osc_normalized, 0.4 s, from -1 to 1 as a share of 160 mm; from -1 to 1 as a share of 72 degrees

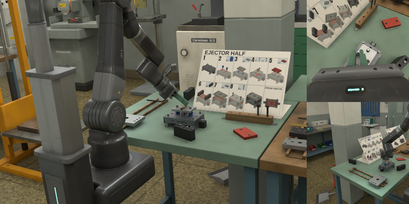R 479 -92 100, 46 -53 -72, -75 -66 1, 11. Base. Camera -932 -913 652, 78 54 -31, 55 -83 -8

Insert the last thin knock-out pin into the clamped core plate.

[-0.001, 0.003, -0.032, 0.000, 0.000, 0.000, 0.99, 0.000, 0.000, 0.000]
